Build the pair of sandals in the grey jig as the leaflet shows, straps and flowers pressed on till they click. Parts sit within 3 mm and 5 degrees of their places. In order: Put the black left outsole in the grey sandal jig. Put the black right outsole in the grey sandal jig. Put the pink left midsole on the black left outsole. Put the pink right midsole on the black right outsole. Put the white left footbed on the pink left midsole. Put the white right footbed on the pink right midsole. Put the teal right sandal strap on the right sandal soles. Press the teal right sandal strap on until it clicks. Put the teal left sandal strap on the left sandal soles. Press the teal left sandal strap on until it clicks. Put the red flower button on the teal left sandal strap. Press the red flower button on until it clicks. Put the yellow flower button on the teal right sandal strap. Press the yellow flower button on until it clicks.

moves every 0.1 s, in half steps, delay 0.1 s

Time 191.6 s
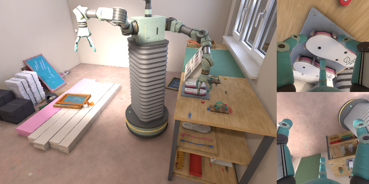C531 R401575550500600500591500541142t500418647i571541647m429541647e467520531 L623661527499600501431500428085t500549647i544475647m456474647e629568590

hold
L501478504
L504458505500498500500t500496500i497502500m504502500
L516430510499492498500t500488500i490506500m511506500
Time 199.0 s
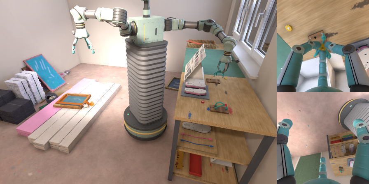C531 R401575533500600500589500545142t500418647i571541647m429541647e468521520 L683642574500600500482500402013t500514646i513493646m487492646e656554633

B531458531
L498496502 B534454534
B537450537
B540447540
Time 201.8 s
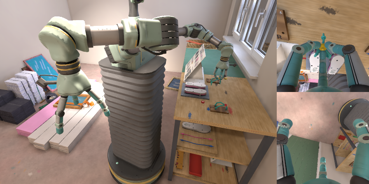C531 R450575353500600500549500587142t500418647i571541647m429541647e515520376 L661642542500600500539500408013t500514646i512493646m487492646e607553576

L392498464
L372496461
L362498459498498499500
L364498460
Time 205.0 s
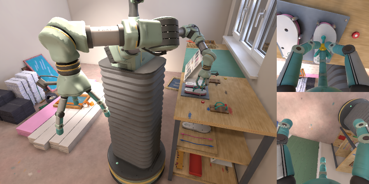C531 R450575352500600500549500587142t500418647i571541647m429541647e515520376 L622653529494600501540503408013t500514646i512493646m487492646e603556584

hold
hold
hold
Lt501492496i491507494m508506495
Lt500501500i499500500m501500500
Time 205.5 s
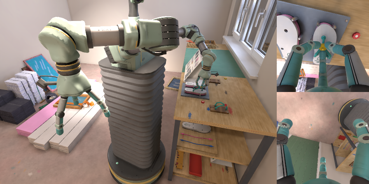C531 R450575352500600500549500587142t500418647i571541647m429541647e515520376 L622654530494600501540503408013t500514646i512493646m487492646e603557584

Lt500501500i501499500m499499500
Lt500502500i502499500m498499500
Lt500503500i503499500m497498500
Lt500503500i503499500m497498500
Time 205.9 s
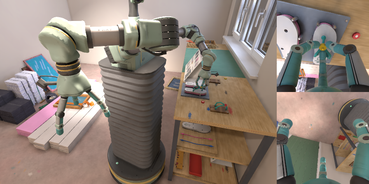C531 R450575352500600500549500587142t500418647i571541647m429541647e515520376 L622654530494600501540503408018t500516646i514491646m485491646e603557584

Lm497498500
Lt500502500i502499500m499499500
Lt500502500m499500500
Li501499500
Li501499500m499500501
Lt500501500
L497494501499500497500
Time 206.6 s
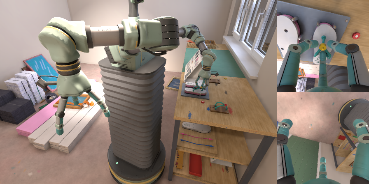C531 R450575352500600500549500587142t500418647i571541647m429541647e515520376 L622654530494600501540503408026t500521646i518490646m482489646e603557584

L495488502500500489500
L495482502498500487500e498484506
L495480502e499484504
L497482501t500492500i493504500m508505500e500486500
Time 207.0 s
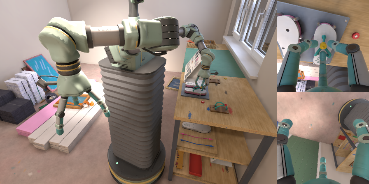C531 R450575352500600500549500587142t500418647i571541647m429541647e515520376 L622652530499600500540501408027t500521646i518489646m481489647e603556586

Lt500497499i496502498m504503498e501496498
L497492501t500487495i484509492m517510491
Lt500496500i496502500m505503500
Lt500499502i500500503m500500503
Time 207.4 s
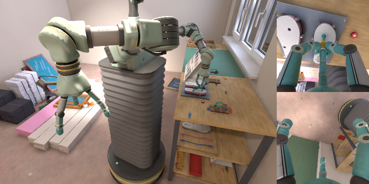C531 R450575352500600500549500587142t500418647i571541647m429541647e515520376 L622650530500600500540500408005t500512644i508495643m492496643e602554586

Lt500501503i502499504m498498504
L497502501t500496498i495503497m506503497
L497508501t500483490i479512485m522512485
L498514499t500495498i494503497m506503497
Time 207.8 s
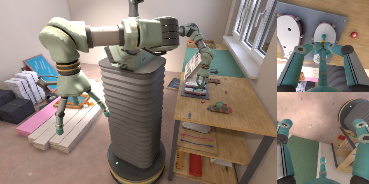C531 R450575352500600500549500587142t500418647i571541647m429541647e515520376 L622651530499600500540500408001t500510645i507496645m494496645e602554586

L498516499t500496498i494503497m507503496
L497518501t500500501i498500500m502501499
L497522503
L497526503
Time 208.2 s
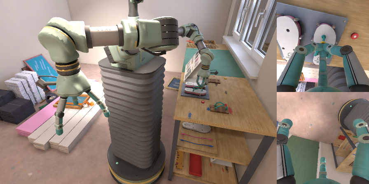C531 R450575352500600500549500587142t500418647i571541647m429541647e515520376 L622652529500600500540500408000t500507644i505498643m496498643e602555586

L497530503
L496532505
hold
L495530507
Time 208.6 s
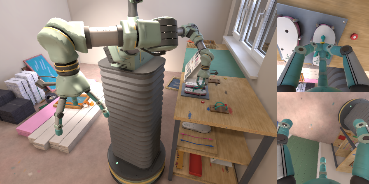C531 R450576352500600500549500587142t500418647i571541647m429541647e515520376 L623653529501600499540499408000t500506643i506496643m495497643e603556585

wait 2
L495534509
L495538509
L495542509
L495544509
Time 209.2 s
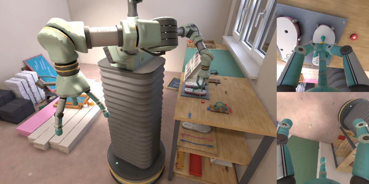C531 R450576352500600500549500587142t500418647i571541647m429541647e515521376 L623653529501600499540499408000t500506643i506496643m495496643e603556585

L495546509
hold
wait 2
L494516511t500501501m502502500
L494492511i499501500m501501500
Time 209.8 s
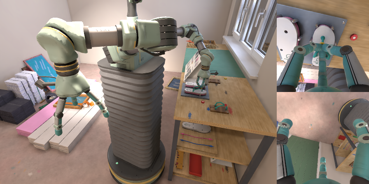C531 R449576352500600500549500587142t500418647i571541647m429541647e516521377 L623653529501600499540499408000t500505642i506495642m495496642e603556585

L495486509t500501500i500499500m499499500
L497482503t500501499i502498500m498498500
L503474486500504500500t500503499i504497500m497497500
L511466462500508500500t500506501i505497501m496497501
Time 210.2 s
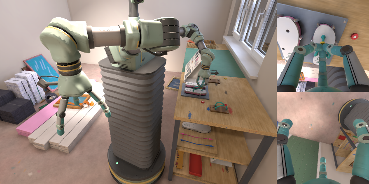C531 R451575352500600500549500587142t500418647i571541647m429541647e515520376 L623652529499600500540501408000t500507643i506495642m494496643e603555586

L526468427500514500500t500514503i512494503m488494503
L539480401500518500500t500514503i512494503m487494503
L547490385500522500500t500511503i510495503
L550496382500524500500t500506501m494497501
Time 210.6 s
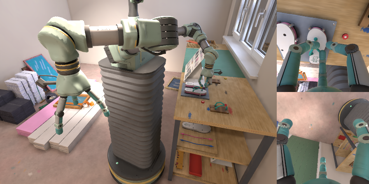C531 R450575352500600500549500587142t500418647i571541647m429541647e515520376 L626647520499600500534500406022t500519645i516490645m484490645e606553578

L550498382500524500500t500503501i503499501m496498501
L549496381499524497500
L549496381499524497500
L546496383499524497500
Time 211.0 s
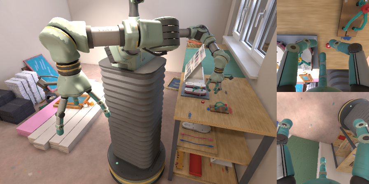C531 R451575352500600500549500587142t500418647i571541647m429541647e515520376 L635647500499600501521501402034t500525646i521488646m478487646e612554558

L547498387498522499500
L543498398498520499500
L533498418498516499500
L523498442500512500500
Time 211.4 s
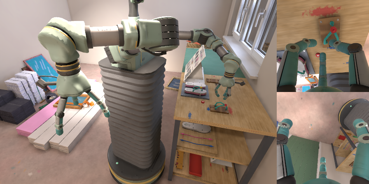C531 R450575352500600500549500587142t500418647i571541647m429541647e515520376 L643647481499600500508500400035t500526647i522488646m478487647e613558537

L511498468
hold
hold
hold
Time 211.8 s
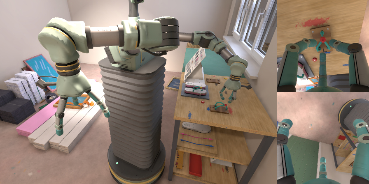C531 R450575352500600500549500587142t500418647i571541647m429541647e515520376 L646647473499600501502501400035t500526647i522488646m478487647e612560528

hold
L499498504
hold
hold
L500498506
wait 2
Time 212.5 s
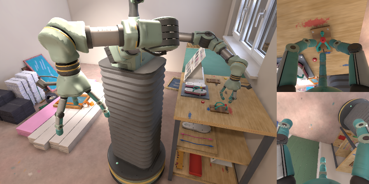C531 R450575352500600500549500587142t500418647i571541647m429541647e515520376 L646647473499600500502501400035t500526647i522488646m478487647e612560528

hold
hold
L497512503499498497500
L495528502499496497500
L492542504
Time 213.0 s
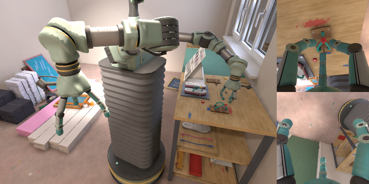C531 R450575352500600500549500587142t500418647i571541647m429541647e515520376 L647648473500600500503500400035t500526647i522488646m478487647e612560528

L495546502t500496500i497502500m503502500
L495542502498498499500t500495500i496502500m504503500
L497536501t500495500i496502500m504503500
L497522503t500495500i496502500m504503500
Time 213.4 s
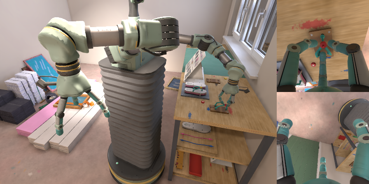C531 R450575352500600500549500587142t500418647i571541647m429541647e515520376 L646656473500600500505500400028t500522647i519489646m480489647e611565527

Lt500495500i496502500m504502500
Lt500495500i496502500m505502500
Lt500495500i496502500m505502500
Lt500499500i496502500m500500499
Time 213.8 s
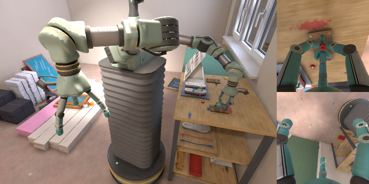C531 R450575352500600500549500587142t500418647i571541647m429541647e515520376 L646658473500600499505499400019t500516647i515491647m484491647e611567527

Lt500497499i497502499m504503498
Lt500491496i489506494m512507494
Lt500487493i486508491m516510491
Lt500488494m515509492
hold
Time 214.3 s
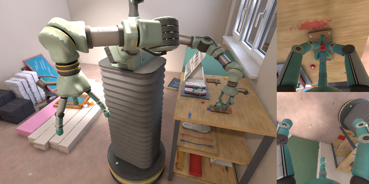C531 R450575352500600500549500587142t500418647i571541647m429541647e515520376 L646658473500600499505499400014t500514646i513492646m486492646e611567527

hold
hold
hold
L498496499
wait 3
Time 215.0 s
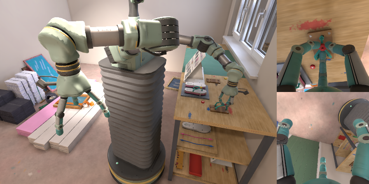C531 R450575352500600500549500587142t500418647i571541647m429541647e515520376 L646658473500600500505499400014t500514646i513492646m486492646e611567527

hold
L499488504
L499476504500500500500
L499458504
L500444506
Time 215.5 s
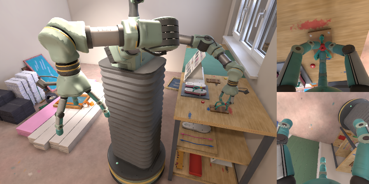C531 R450575352500600500549500587142t500418647i571541647m429541647e515520376 L646656473500600500505500400014t500514646i513492646m486492646e611566527

L500428523
L502422547502500501500i488509493m514508493
L507436583
L509460612
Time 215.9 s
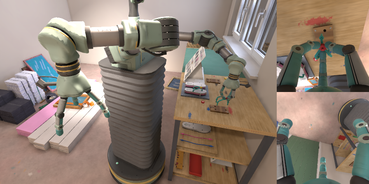C531 R450575352500600500549500587142t500418647i571541647m429541647e515520376 L646645477501600500505500400014t500514646i513492646m486492646e613559532

L511482631
L511492637499502502500
Re506504502 L504496637e490486607
L496498637
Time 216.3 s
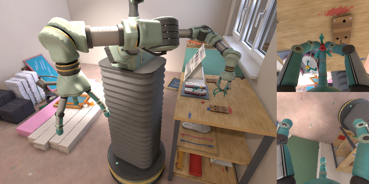C531 R450575352500600500549500587142t500418647i571541647m429541647e515520376 L648642498500600500504500400014t500514646i513492646m486492647e613553549

L484498634
L474498633
L462498631
L452498629
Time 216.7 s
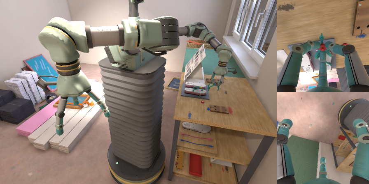C531 R450575352500600500549500587142t500418647i571541647m429541647e515520376 L646642520500600500504500400014t500514646i513492646m486492647e609551569

L441498625500502500500
L436498620e438508616
L436500613e435514606
L442502603
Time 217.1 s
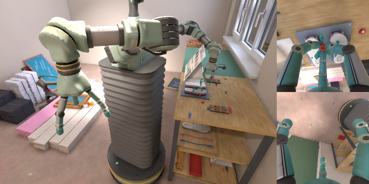C531 R450575352500600500549500587142t500418647i571541647m429541647e515520376 L637642540500600500503500400014t500514646i513492646m486492647e601551589

L455510578
L471516551i488510492m514507492
L485514524
L495508509502500501500
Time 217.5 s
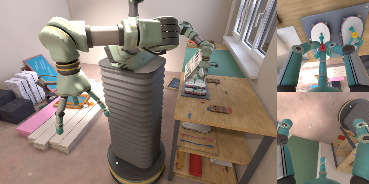C531 R450575352500600500549500587142t500418647i571541647m429541647e515520376 L630644553500600500503500400014t500514646i513493646m486492646e591553602

hold
L497498501
hold
hold
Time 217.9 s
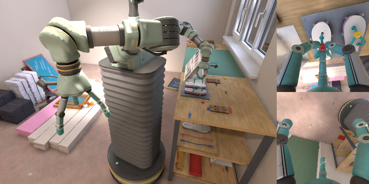C531 R450575352500600500549500587142t500418647i571541647m429541647e515520376 L630645554500600500503500400014t500514646i513493646m487492646e591553603

hold
hold
L499498497
hold
hold
